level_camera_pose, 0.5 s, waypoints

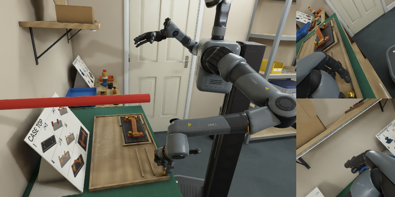R -24 110 1180, -50 40 -77, -82 5 57, 96, tips 17 -13 122, 29 106 123, 6 107 125, -18 107 121. L 100 580 617, 1 100 0, 33 0 -94, 16, tips 17 -24 123, 25 -68 125, 6 -44 75, -13 -40 67. Base. Camera 1440, 2 38 92, 100 -5 0
R494528545450540423418505557096t500500500i500500500m500500500r500500500 L525645404501600500533500406016t500500500i500500500m500500500r500500500 B500500500

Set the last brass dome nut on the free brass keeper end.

L524646406501600501533500406015
